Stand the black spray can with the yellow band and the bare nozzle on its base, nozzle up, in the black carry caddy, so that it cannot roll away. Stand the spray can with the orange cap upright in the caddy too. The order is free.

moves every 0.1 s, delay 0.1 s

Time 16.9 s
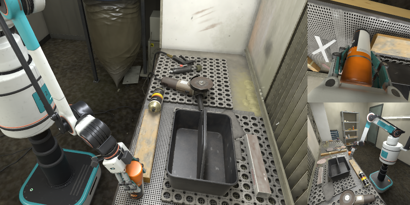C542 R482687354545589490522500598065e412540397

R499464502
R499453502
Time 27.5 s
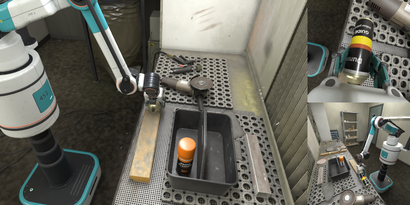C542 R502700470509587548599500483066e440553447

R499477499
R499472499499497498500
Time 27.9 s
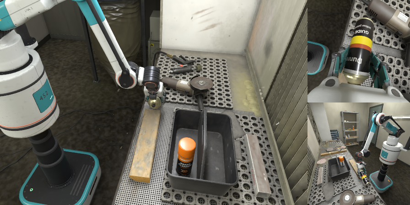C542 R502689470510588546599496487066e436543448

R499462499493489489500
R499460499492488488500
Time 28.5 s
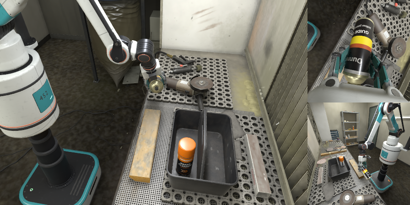C542 R503665469522592533594471517066e422520453

R503469492491489488500
R505472490491489489500
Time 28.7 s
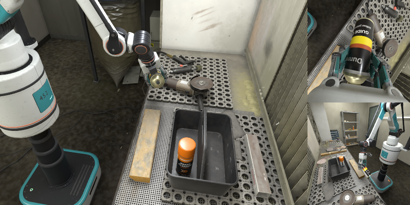C542 R504657467529592527588464530066e417514454

R507475487490489489500
R508479484489489489500
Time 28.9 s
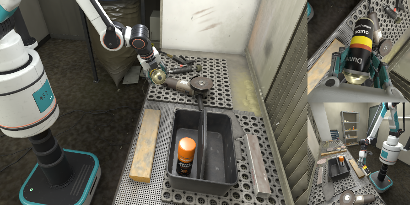C542 R506652464534591522582460541066e413510454

R509482483489489489500
R511485481489489489500
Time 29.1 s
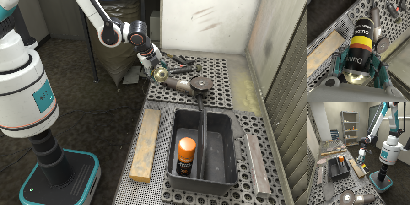C542 R508650462538590518576458549066e411508454

R512487478489490490500
R513490475488490490500
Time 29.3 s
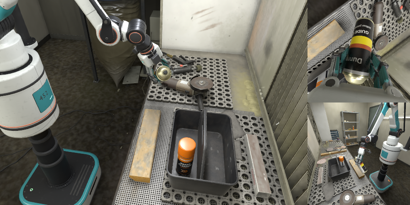C542 R512647456545588512567457561066e409507453

R515492473488490490500
R516495471488490491500
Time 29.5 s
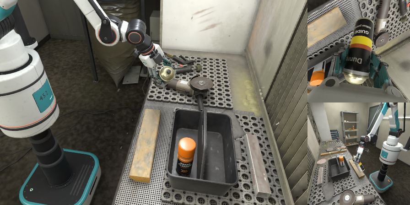C542 R514646451550586509560458568066e409507452

R517497469487490491500
R518498468486490491500
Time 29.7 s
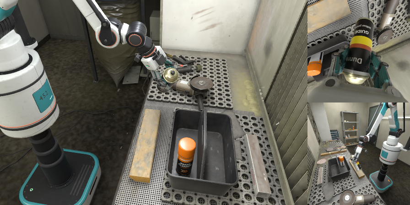C542 R518646445555584505552462576066e411509450

R518497468487491492500
R518497468486491492500
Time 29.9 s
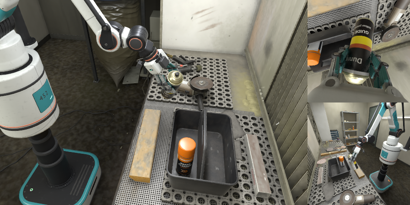C542 R523645438559580500544467584066e413510448

R518498467486491492500
R518499467486491492500
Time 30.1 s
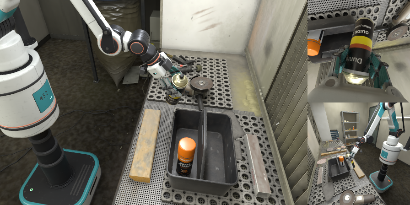C542 R527645431564577496536475590066e414513446

R518499467485491493500
R518501469485492494500
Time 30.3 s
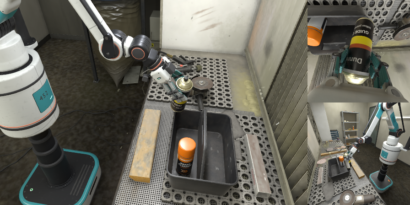C542 R531646423569572492528484595066e417515443

R516503470487492494500
R513504476489494495500
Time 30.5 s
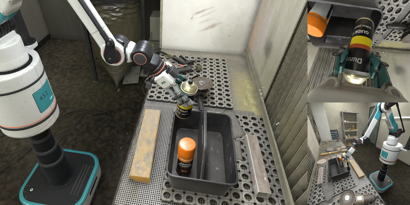C542 R535647417572568489521493597066e419519440

R509503482492496497500
R504501491496498498500
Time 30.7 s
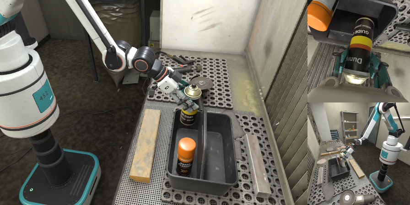C542 R538648413574566487518499598066e421521438

hold
hold
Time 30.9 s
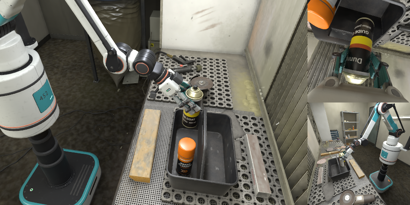C542 R538648412575565487517500598066e421522438

hold
hold
hold
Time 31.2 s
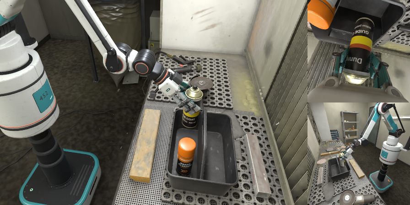C542 R538648412575565487518500598066e421522438

hold
R499498501
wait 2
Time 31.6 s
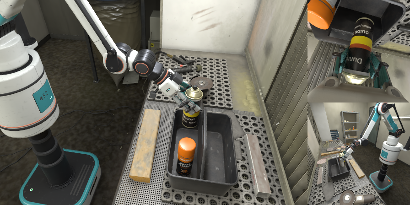C542 R538648412575565487518500598066e421522438

hold
R497508500
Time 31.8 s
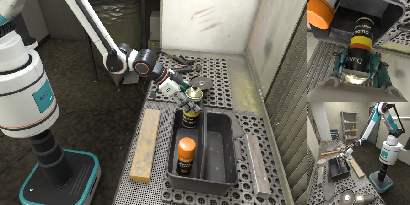C542 R538648412575565487518500598066e421522438

R496519501499500501500
R498527501
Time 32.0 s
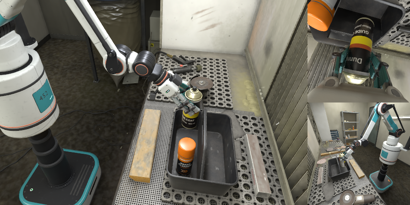C542 R538653412575565487517500598066e424525438

R498533501
R498535500
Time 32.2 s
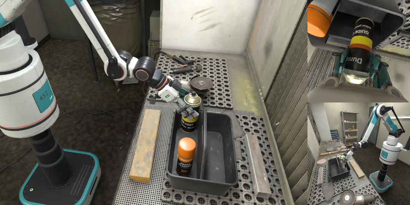C542 R538663413574565486518501598066e428531437

R498535500
R498534500
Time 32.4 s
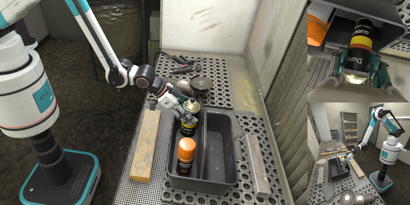C542 R538669413574565486518501598066e431538436

R498531500
R498524500
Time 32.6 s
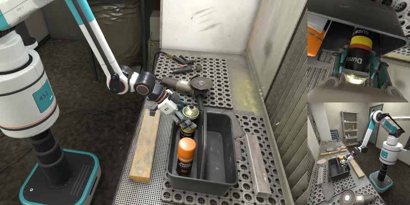C542 R538677413574565486518501598066e434544435

R498516500
R498510500
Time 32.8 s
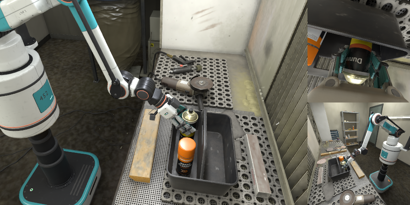C542 R537682413574566486518501598066e436548435

R499507500
R499503500
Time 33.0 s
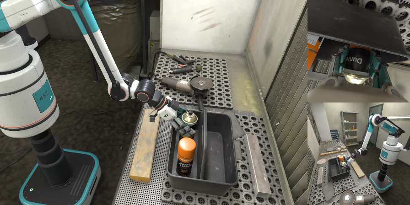C542 R537683413574565486518501598066e437549435

hold
hold
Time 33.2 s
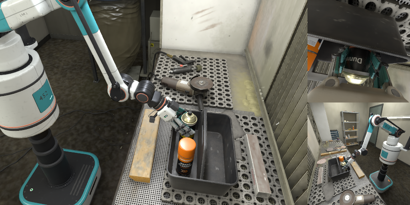C542 R537683413574565486518500598066e437550434

R500501499500500501530
hold
hold
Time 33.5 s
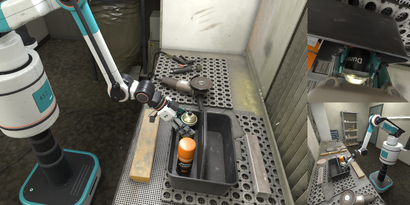C542 R537683413574566487518500598073e437550434

hold
hold
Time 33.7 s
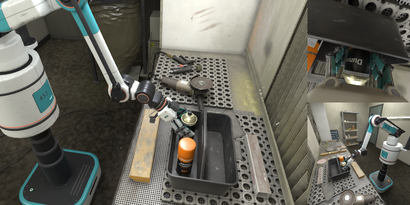C542 R538684412574566486518501598096e437550434

hold
R498497501
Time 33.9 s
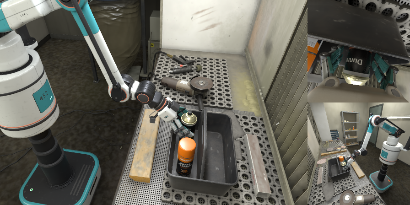C542 R537684412574566486518501598096e437550434

R492492502
R484485502
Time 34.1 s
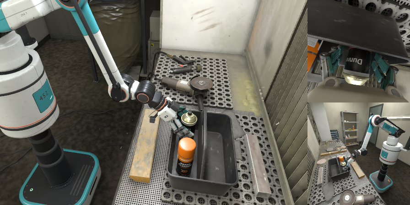C542 R537683413574566486518501598096e436548435

R476478503
R472473504
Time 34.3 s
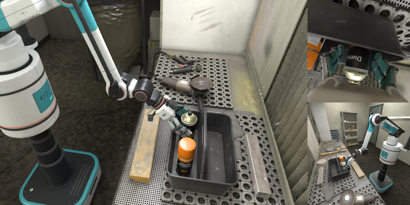C542 R533679413574566486518501598096e434543435

R472469505500500502500
R474467505501500505500
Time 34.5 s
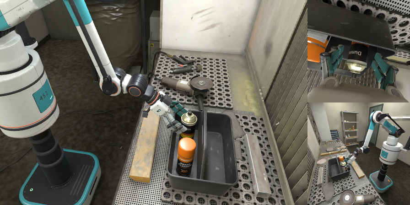C542 R527673414574566486518501598096e430536436

R476465504502500510500
R477464503503500514524
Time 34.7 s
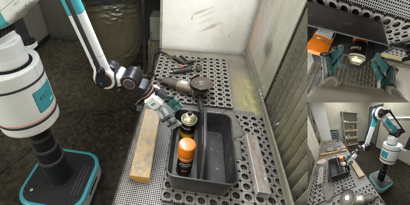C542 R520664416568572487517501598096e424526437

R479465503503500515500
R482468503503500514500
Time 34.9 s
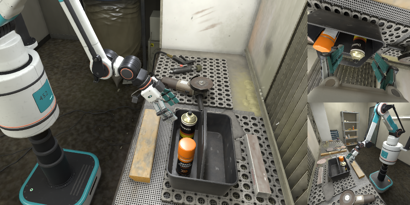C542 R515657417559580489517500598103e417517439

R486474502502500511500
R490481501501501507500
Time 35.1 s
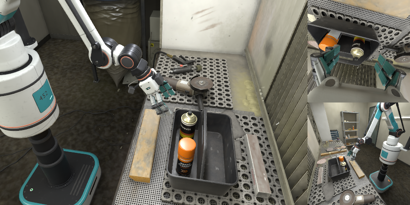C542 R512651417552585491517500598120e412511440

R495490500
R498496500500500501500
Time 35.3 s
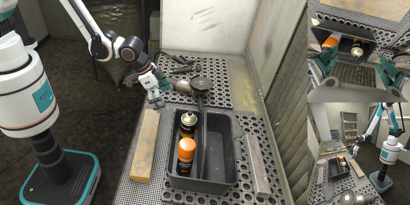C542 R511648417549587491518500598120e410509441

hold
hold
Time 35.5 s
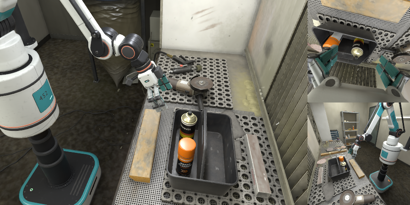C542 R511648417549587491518500598120e410509441

hold
hold
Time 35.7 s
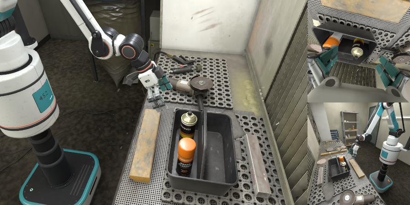C542 R511648417549587491518500598120e410509441

hold
hold
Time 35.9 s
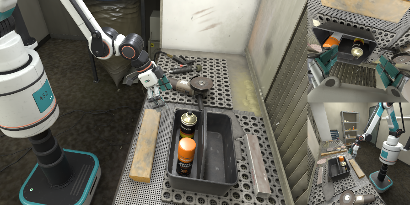C542 R511648417549587491518500598120e410509441

hold
hold
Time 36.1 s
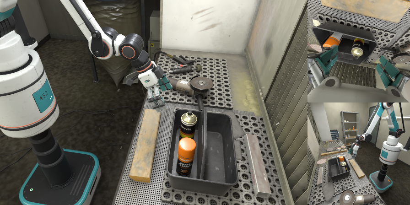C542 R511648417549587491518500598120e410509441

hold
hold
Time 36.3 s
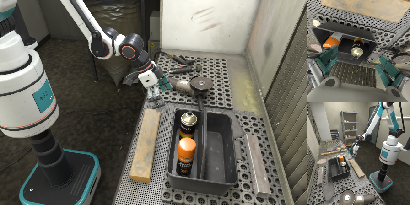C542 R511648417549587491518500598120e410509441

done
